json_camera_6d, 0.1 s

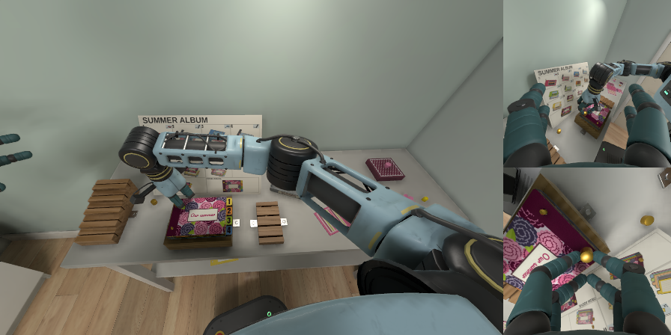R -213 92 549, 5 60 80, -78 -48 41, 13, tips 19 -15 131, 19 14 131, -19 7 128, -19 -8 128. L -427 -12 309, 83 -30 46, 55 43 -72, 112, tips 19 66 131, 19 -66 131, -19 -66 131, -19 66 131. Base. Head -20 49. Camera 565, 0 -66 -75
{"right": {"position": [-0.213, 0.092, 0.549], "rotation": [-0.627, 0.642, -0.441, -0.777, -0.480, 0.407], "gripper": 0.013, "thumb": [0.019, -0.015, 0.131], "index": [0.019, 0.014, 0.131], "middle": [-0.019, 0.007, 0.128], "ring": [-0.019, -0.008, 0.128]}, "left": {"position": [-0.427, -0.012, 0.309], "rotation": [-0.020, -0.852, -0.523, 0.553, 0.426, -0.716], "gripper": 0.112, "thumb": [0.019, 0.066, 0.131], "index": [0.019, -0.066, 0.131], "middle": [-0.019, -0.066, 0.131], "ring": [-0.019, 0.066, 0.131]}, "base": [0.000, 0.000, 0.000], "head": [-0.350, 0.850]}

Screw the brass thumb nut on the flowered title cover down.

{"right": {"position": [-0.207, 0.099, 0.544], "rotation": [-0.964, 0.247, -0.095, -0.251, -0.734, 0.631], "gripper": 0.000, "thumb": [0.019, -0.009, 0.129], "index": [0.019, 0.006, 0.128], "middle": [-0.019, 0.006, 0.128], "ring": [-0.019, -0.007, 0.128]}, "left": {"position": [-0.427, -0.012, 0.309], "rotation": [-0.019, -0.852, -0.524, 0.554, 0.427, -0.715], "gripper": 0.112, "thumb": [0.019, 0.066, 0.131], "index": [0.019, -0.066, 0.131], "middle": [-0.019, -0.066, 0.131], "ring": [-0.019, 0.066, 0.131]}, "base": [0.000, 0.000, 0.000], "head": [-0.350, 0.850]}
